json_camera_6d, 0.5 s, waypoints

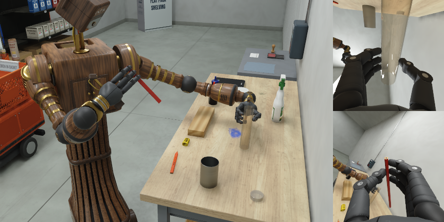R -124 -132 1152, 62 -67 41, 37 -22 -90, 2, tips 0 -13 144, 23 8 146, 0 7 147, -23 7 146. L 385 34 1532, -26 43 -86, 97 11 -23, 40, tips 0 33 145, 23 -24 146, 0 -24 146, -23 -24 146. Camera 883, -1 -89 -45
{"right": {"position": [-0.124, -0.132, 1.152], "rotation": [-0.692, -0.713, -0.111, 0.368, -0.216, -0.905], "gripper": 0.002, "thumb": [0.000, -0.013, 0.144], "index": [0.023, 0.008, 0.146], "middle": [0.000, 0.007, 0.147], "ring": [-0.023, 0.007, 0.146]}, "left": {"position": [0.385, 0.034, 1.532], "rotation": [0.002, 0.894, 0.448, 0.966, 0.113, -0.231], "gripper": 0.040, "thumb": [0.000, 0.033, 0.145], "index": [0.023, -0.024, 0.146], "middle": [0.000, -0.024, 0.146], "ring": [-0.023, -0.024, 0.146]}}

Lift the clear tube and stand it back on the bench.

{"right": {"position": [-0.124, -0.132, 1.152], "rotation": [-0.692, -0.713, -0.111, 0.368, -0.216, -0.904], "gripper": 0.000, "thumb": [0.000, -0.004, 0.141], "index": [0.023, 0.001, 0.144], "middle": [0.000, 0.000, 0.144], "ring": [-0.023, 0.000, 0.143]}, "left": {"position": [0.377, 0.018, 1.513], "rotation": [0.025, 0.894, 0.448, 0.960, 0.104, -0.261], "gripper": 0.024, "thumb": [0.000, 0.024, 0.143], "index": [0.023, -0.020, 0.145], "middle": [0.000, -0.018, 0.146], "ring": [-0.023, -0.018, 0.146]}}
